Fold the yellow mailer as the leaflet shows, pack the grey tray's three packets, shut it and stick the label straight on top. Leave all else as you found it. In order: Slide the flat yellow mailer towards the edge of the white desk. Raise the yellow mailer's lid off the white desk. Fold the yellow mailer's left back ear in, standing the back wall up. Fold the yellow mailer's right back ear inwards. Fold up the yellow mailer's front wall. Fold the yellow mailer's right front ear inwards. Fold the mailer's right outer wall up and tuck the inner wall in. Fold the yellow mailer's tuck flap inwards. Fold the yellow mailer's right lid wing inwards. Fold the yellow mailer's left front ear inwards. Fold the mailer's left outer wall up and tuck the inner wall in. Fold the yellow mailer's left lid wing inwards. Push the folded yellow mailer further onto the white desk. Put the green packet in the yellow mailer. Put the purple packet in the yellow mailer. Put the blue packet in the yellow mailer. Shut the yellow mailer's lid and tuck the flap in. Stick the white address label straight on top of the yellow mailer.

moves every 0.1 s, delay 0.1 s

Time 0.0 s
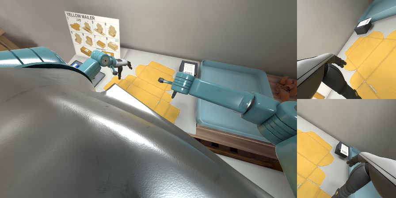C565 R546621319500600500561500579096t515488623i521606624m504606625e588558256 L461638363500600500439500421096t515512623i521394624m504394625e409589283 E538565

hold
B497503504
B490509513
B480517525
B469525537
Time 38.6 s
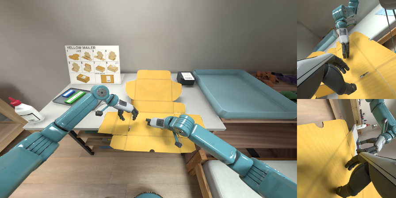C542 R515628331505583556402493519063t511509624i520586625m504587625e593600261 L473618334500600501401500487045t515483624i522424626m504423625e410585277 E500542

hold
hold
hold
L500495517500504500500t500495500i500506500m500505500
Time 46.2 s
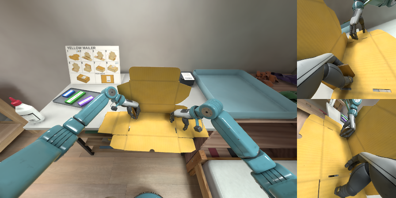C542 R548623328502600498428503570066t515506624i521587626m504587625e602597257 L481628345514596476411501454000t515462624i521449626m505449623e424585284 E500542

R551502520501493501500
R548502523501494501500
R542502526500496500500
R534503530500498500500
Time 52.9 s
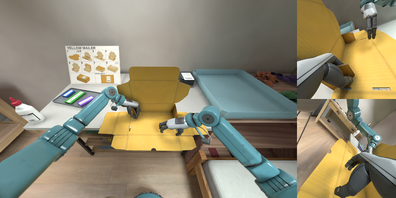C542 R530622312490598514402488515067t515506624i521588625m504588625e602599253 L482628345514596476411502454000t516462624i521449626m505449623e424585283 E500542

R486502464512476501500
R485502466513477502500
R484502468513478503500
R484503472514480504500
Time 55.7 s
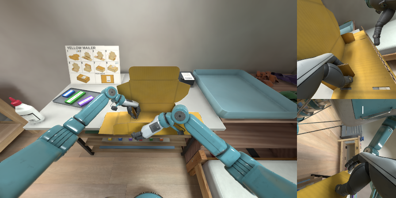C542 R495616314457581541423491437061t514512624i521588625m504588625e583599269 L482628345515596476411502454000t516462624i521449626m505448623e424585283 E500542

R503503509t496491500
R504501501t497490500
R506500495501500501500t498491500
R514498480503500503500t500492500
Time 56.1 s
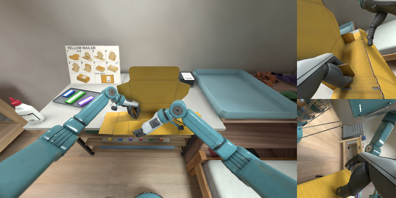C542 R496616315460582540423492437066t511507624i521588625m504588625e583598271 L482628345515596476411502454000t516462624i521449626m505448623e424585283 E500542

R522497465505500506500t502494500
R528502460506500506500t503496500
R530509464505500505500t503498500
R532511476502503502500t503500500
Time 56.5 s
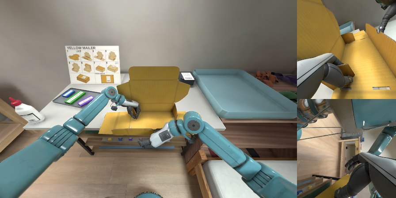C542 R505616301454576546423492437071t513502624i521588625m504588625e595601258 L482628345515596476411502454000t516462624i521449626m505448623e424585283 E500542

R533510488499506500500t502504500
R535508496496510497500t501505500
R538507499494514495500
R540507501492518494500e523486477
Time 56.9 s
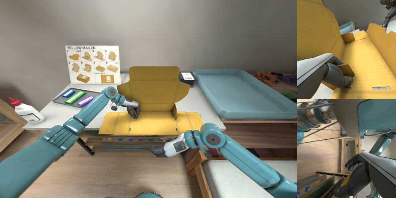C542 R520619295460577549416491446068t515505624i521588625m504588625e609598244 L482628345515596476411502454000t516462624i521449626m505448623e424585283 E500542

R541506504490521493500e520486479
R540505506489522492500
R537504507489522492500
R524502506492515495500
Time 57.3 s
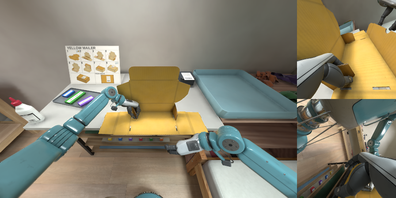C542 R540622296487588545402496479067t515506624i521588625m504588625e619590235 L482628345515596476411502454000t516462624i521449626m505448623e424585283 E500542

R509501504
hold
hold
R514502505494509497500
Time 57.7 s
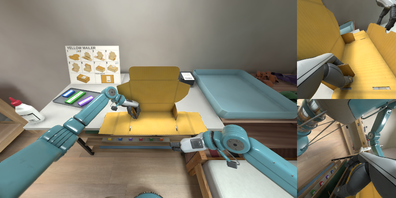C542 R542622297490590543401497484067t515506624i521588625m504588625e620589234 L482628345515596476411502454000t516462624i521449626m505448623e424585283 E500542

R526502508489517495500
R520501507492513496500
R507501504497505498500
R501501502
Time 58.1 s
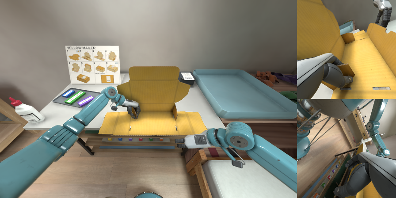C542 R550622298501594534400501500067t515506624i521588625m504588625e622587234 L482628345515596476411502454000t516462624i521449626m505448623e424585283 E500542

hold
hold
R514504504497501501500
R529507505495502501500
R537508506494503501500e514482490
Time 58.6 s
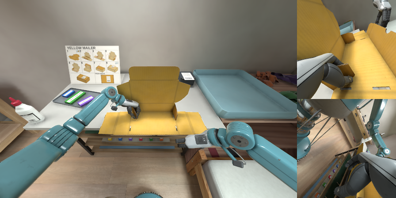C542 R552623298501594533400501501067t515506624i521588625m504588625e623585234 L482628345515596476411502454000t516462624i521449626m505448623e424585283 E500542

R536507506494503502500e511484491
R536507507493502502500
R534507506494502501500
R521505504496502500500
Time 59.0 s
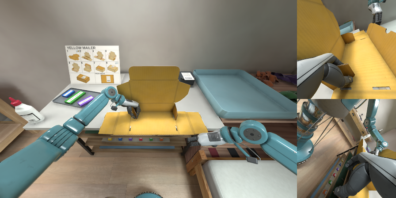C542 R567626300500597524400498505067t515506624i521588625m504588625e628578230 L482628345515596476411502454000t516462624i521449626m505448623e424585283 E500542

hold
R500501502
hold
hold
R498499510
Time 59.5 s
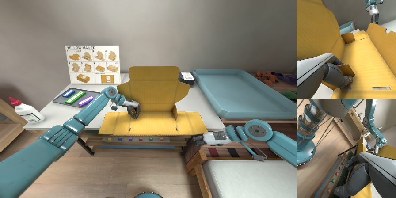C542 R573627300500598521400499507067t515506624i521588625m504588625e629576230 L482628345515596476411502454000t516462624i521449626m505448623e424585283 E500542

R497496520
R499492529
R501490534
R497490537498500500500
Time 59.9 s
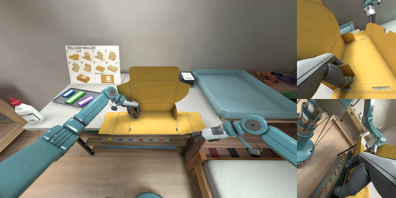C542 R572624309500598521400499506067t515506624i521588625m504588625e626580238 L482628345515596476411502454000t516462624i521449626m505448623e424585283 E500542

R490490537496500500500
R479492532494500500500
R471496525493500500500
R465499518492500500500
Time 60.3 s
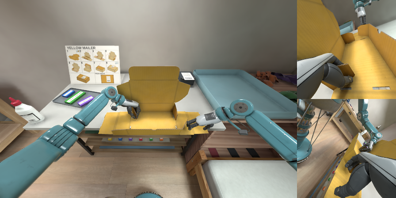C542 R568621321500599516400499506067t515506624i521588625m505587625e619584251 L482628345515596476411502454000t516462624i521449626m505448623e424585283 E500542

R462501512492501500500
R463503505491501500500
R466506500490500500500
R470509494491500500500
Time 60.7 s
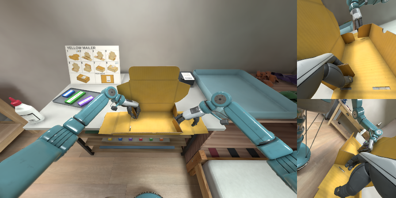C542 R553620325500600504400500507067t515506624i521588625m504587625e609587264 L482628345515596476411502454000t516462624i521449626m505448623e424585283 E500542

R475512489493500500500
R482512486496500500500
R487510487498500500500
R492507492i501501501
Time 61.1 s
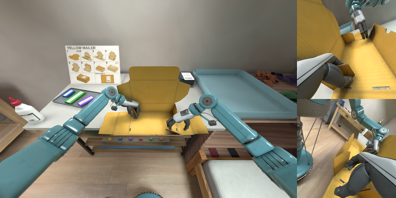C542 R543624320500600494400500507066t515506624i521587625m504587625e603590266 L482628345515596476411502454000t516462624i521449626m505448623e424585283 E500542

R496504497
R499504498
hold
Ri502504500
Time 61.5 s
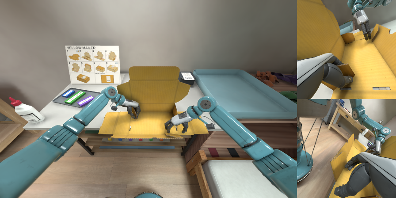C542 R541625318499600494400500507065t515506624i520585626m504587625e603591265 L482628345515596476411502454000t516462624i521449626m505449623e424585283 E500542

hold
R501504500
R506503501500500500500i502505500
R520500503501502501500
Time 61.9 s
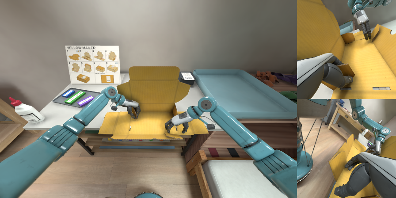C542 R541625317499600494400499507066t515506624i520586626m504587625e604591264 L482628345515596476411502454000t516462624i521449626m505448623e424585283 E500542

R536495505503504503500
R549491508505506505500i501500499
R550491509505507505500i501499499
R533494507503505503500i499498500
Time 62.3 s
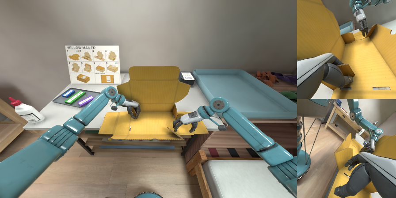C542 R554623319494600498401494513068t515506624i522590626m504587625e611588258 L482628345515596476411502454000t516462624i521449626m505448623e424585283 E500542

hold
Ri499498500
hold
hold
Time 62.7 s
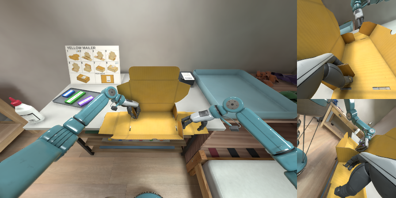C542 R562621320491600501402491517067t515506624i521588625m504587625e616586254 L482628345515596476411502454000t516462624i521449626m505448623e424585283 E500542

hold
hold
hold
R502502497496508503500t500505500i500494500m500495500
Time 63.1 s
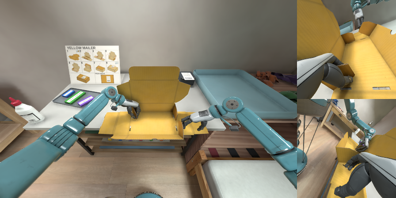C542 R562621320492600501402491517066t515506624i521587625m504587625e615586254 L482628345515596476411502454000t516462624i521449626m505448623e424585283 E500542

R504503492491516507500
R504503490489520509500t500505500i500494500m500495500
R504502491490520509500t500505500i500497500m500496500
R503502491490520509500i500497500m500499500
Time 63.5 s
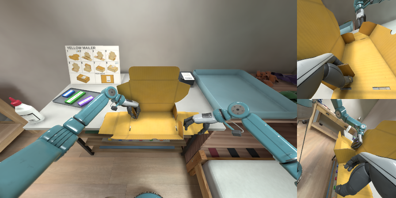C542 R563622316479598492411485543054t515512624i521580625m504582625e619587246 L482628345515596476411502454000t516462624i521449626m505448623e424585283 E500542

R503503492490520510500t501512499i499492500m500496500
R502503492490519510500t500501500i500499500m500499500
R502503492490519510500i500502500m500499500
R501503492490519511500
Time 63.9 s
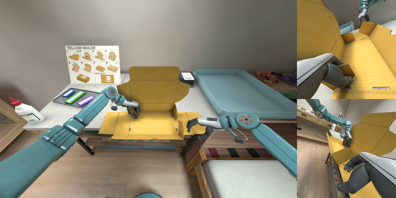C542 R564622311462592486430481569047t515516624i521578625m504579625e622587236 L482628345515596476411502454000t516462624i521449626m505449623e424585283 E500542

R501503492490519511500
R501502493491519511500
R500502494491518511500e498504475
R499503494491518512500
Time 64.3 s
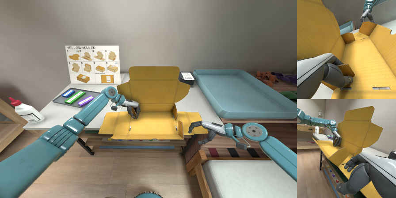C542 R563623307444582488455482587050t515515624i521579625m504579625e622588225 L482628345515596476411502454000t516462624i521449626m505448623e424585283 E500542

R499504494492518512500
R499503494492518512500
R499503495492518512500
R498506495492519513500
